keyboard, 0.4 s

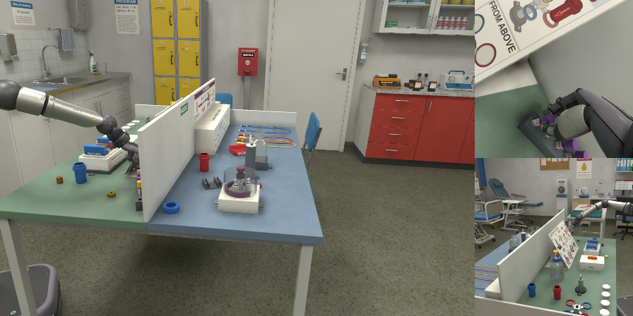R -354 479 1162, 0 100 0, 96 0 27, 9, tips 12 25 104, 21 46 106, 5 48 106, -8 34 55. Base. Camera 560, 1 34 94, 100 -3 0

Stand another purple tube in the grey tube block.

> r10 s1 x9 thumb -1 0 0 middle -1 -2 -1 ring 0 0 -1
